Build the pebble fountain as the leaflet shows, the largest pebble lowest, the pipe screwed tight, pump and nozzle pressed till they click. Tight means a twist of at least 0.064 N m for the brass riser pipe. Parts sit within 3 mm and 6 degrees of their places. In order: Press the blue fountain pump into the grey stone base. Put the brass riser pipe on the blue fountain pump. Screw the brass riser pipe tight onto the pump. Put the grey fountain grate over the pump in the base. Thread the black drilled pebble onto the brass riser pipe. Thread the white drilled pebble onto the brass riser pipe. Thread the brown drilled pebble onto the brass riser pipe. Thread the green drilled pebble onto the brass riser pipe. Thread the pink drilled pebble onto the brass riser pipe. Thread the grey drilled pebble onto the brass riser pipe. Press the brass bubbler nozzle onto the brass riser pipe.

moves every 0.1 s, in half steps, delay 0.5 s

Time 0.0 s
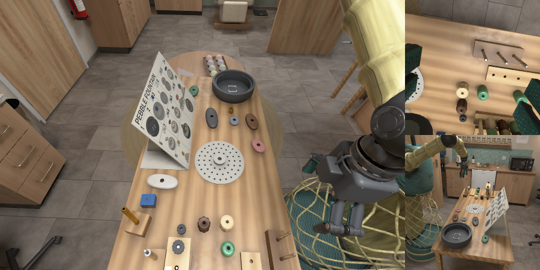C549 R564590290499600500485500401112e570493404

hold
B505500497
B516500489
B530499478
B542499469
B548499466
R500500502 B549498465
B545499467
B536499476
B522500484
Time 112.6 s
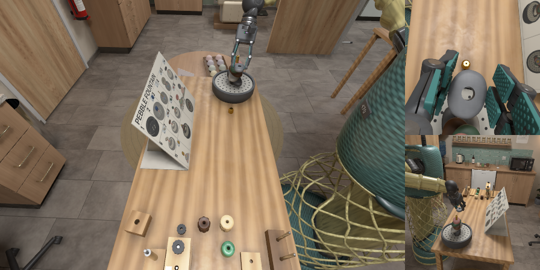C549 R541602446484584447404499528045e656523520

hold
hold
hold
R498504498
R495512497
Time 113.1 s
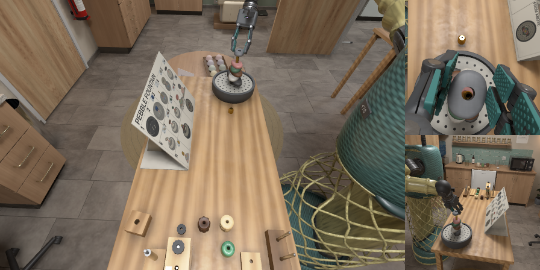C549 R542597467480584449407500536045e669530521

R495518497
R498522498500502500500
R502532498
R502538498
R498532500
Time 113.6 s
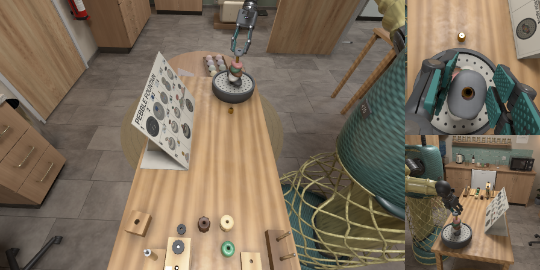C549 R542599467481584449406500535045e669530521

R498520500
R500508498
hold
hold
hold
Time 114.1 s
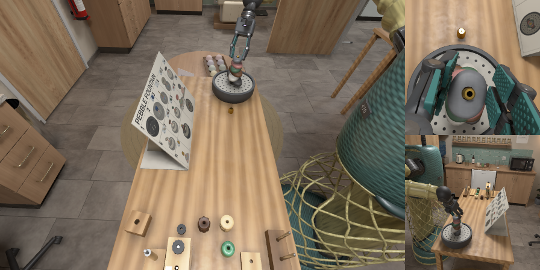C549 R542606467480584449407500536045e667531522

R500500498500500500516
R500498498
hold
hold
hold
R498480489504498499500
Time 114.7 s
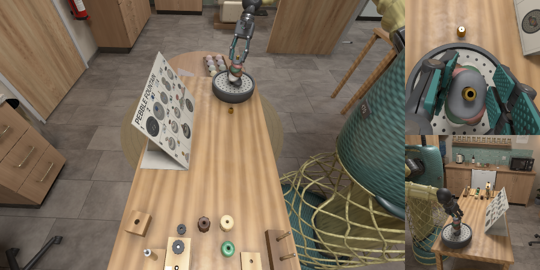C549 R542608467480584449407500536046e667531522

R498468473509496496496
R494502445518492494500
R489550420527490490497
R488572409531488489500
R490572410531488491500e364422459
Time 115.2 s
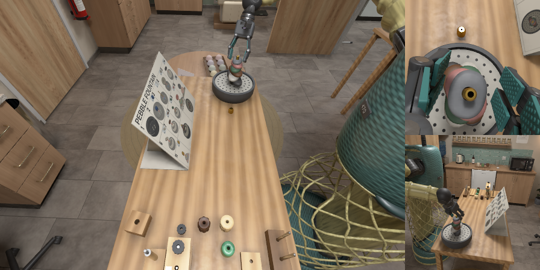C549 R542607466481584450407500536062e667530521

R493568414530490492497e364440455
R493566421528490494495e360454446
R493566423528490496500e366480447
R491564422528490496500e371512453
R493556429524490495500e382516451
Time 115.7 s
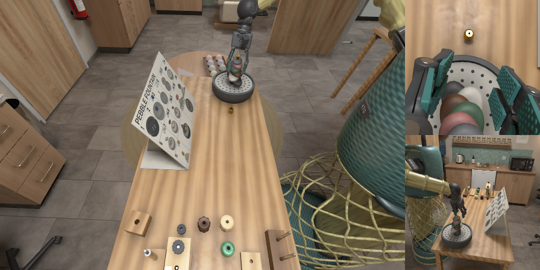C549 R539616449491594467404501528055e648517518

R495542448519492498500e405502450
R497526467513496499500
R499510485
hold
hold
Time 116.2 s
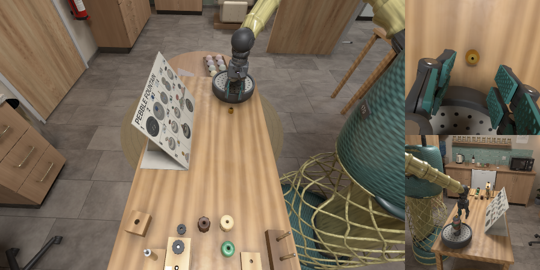C549 R537635426499600494402500518050e604509501

hold
R500516510500500500495
R503536521500500500492
R505548526
R503550521
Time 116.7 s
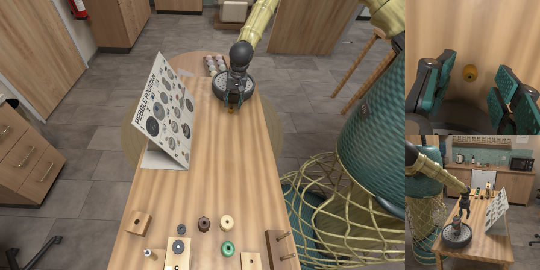C549 R537639422500600500401500516050e596509496

R502544511
R502534502500500500490
R500522500
R500512500500500500468
hold
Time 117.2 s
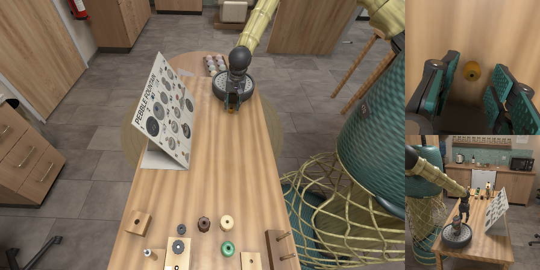C549 R537648426500600500401500516042e595514498

hold
hold
hold
hold
R500466498
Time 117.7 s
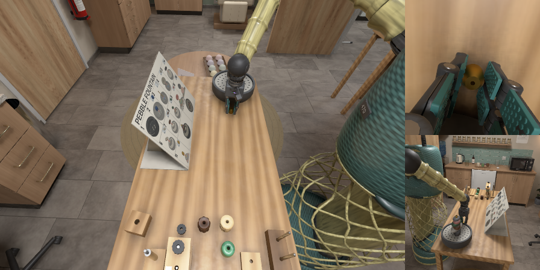C549 R537654427501600500401501516023e593517498

R500430500
R502400511
R505384526e577450523
R506382546
R508388563
R509390570
R508394574
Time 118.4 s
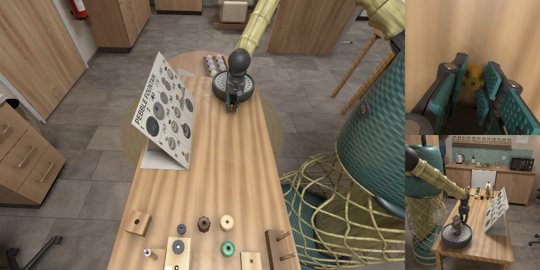C549 R537644427500600500401500516023e600510499

R510406584
R512422595
R512448601
R511472597
R509490580
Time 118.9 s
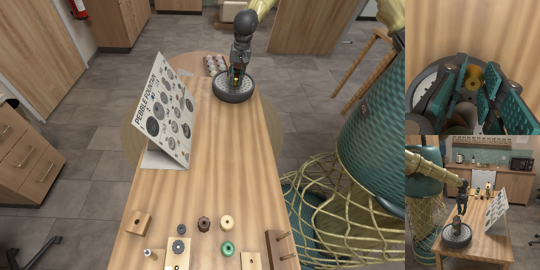C549 R539616440500600499401500516023e622502506

R507500559
R505504534502500500500
hold
hold
hold
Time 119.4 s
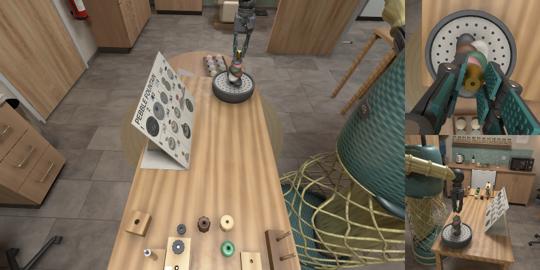C549 R542598467500600499401500516023e648506514

hold
R497502487
R495504476
R495508478
R497512487
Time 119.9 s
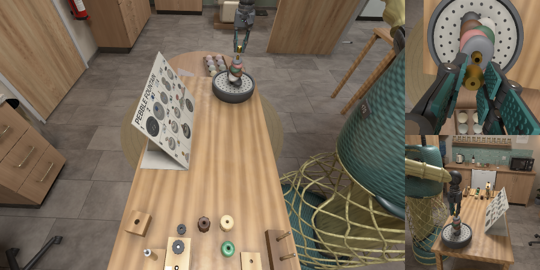C549 R543598473500600500401500516023e651508515

R501518494
R502520498
R500514500
hold
hold
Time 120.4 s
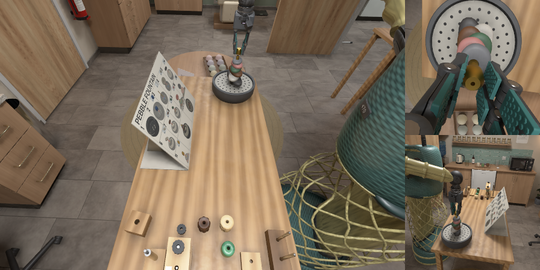C549 R542600470500600500401500516023e648507514

hold
hold
R500504498
R500506498
R500512498
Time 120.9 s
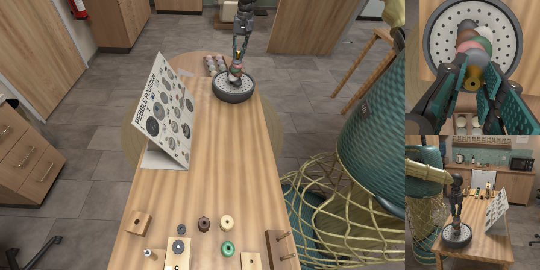C549 R542603469500600500401500516023e647507514

R500516498
R500518500
R500518500
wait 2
R500504500
R500498500
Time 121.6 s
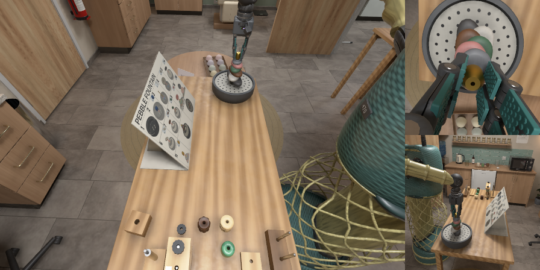C549 R542604469500600500401500516023e647507514

R500496498
R500496498
hold
hold
R500494498500500500523
hold
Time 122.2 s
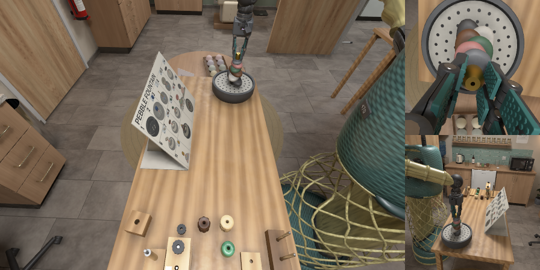C549 R542605469500600500401500516023e647508514

R500496498
hold
hold
R500466498500500500509
R503430497500500500514
R515404489e535486498
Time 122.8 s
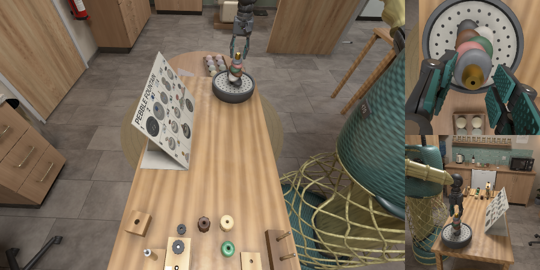C549 R542604469500600500401500516046e647508514

R527396479
R529414480
R524442485
R512472490
hold
hold
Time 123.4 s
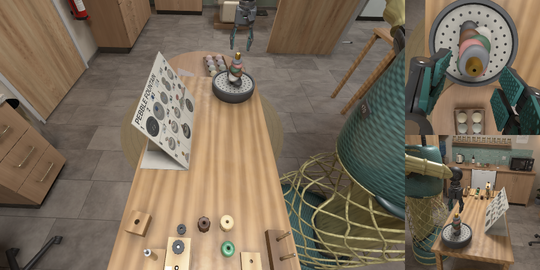C549 R544591468500600499401500516060e652505514

hold
hold
hold
hold
hold
